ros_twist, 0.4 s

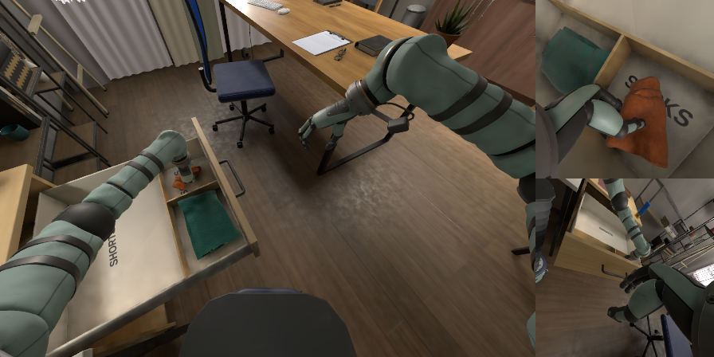R 511 -121 912, 0 0 -100, 11 99 0, 38, tips 13 14 104, 18 64 105, 3 64 105. L 614 315 625, 53 18 -83, 78 27 56, 4, tips 25 -21 104, 18 -41 105, 3 -34 104. Base. Head 0 42. Camera 214 0 1231, 54 0 -84, 0 -100 0

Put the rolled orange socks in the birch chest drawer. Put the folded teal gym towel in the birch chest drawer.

right_twist: {linear: {x: 0.000, y: 0.000, z: 0.000}, angular: {x: 0.00, y: 0.00, z: 0.00}}
right_gripper: {position: 0.038}
right_thumb: {thumb_x: 0.000, thumb_y: 0.000, thumb_z: 0.000}
right_index: {index_x: 0.000, index_y: 0.000, index_z: 0.000}
right_middle: {middle_x: 0.000, middle_y: 0.000, middle_z: 0.000}
left_twist: {linear: {x: -0.002, y: -0.001, z: -0.003}, angular: {x: -0.06, y: 0.13, z: -0.01}}
left_gripper: {position: 0.047}
left_thumb: {thumb_x: -0.018, thumb_y: 0.104, thumb_z: 0.025}
left_index: {index_x: 0.006, index_y: -0.118, index_z: 0.022}
left_middle: {middle_x: -0.002, middle_y: -0.100, middle_z: 0.010}
cmd_vel: {linear: {x: 0.000, y: 0.000}, angular: {z: 0.000}}
head: {pan: 0.00, tilt: 0.00}
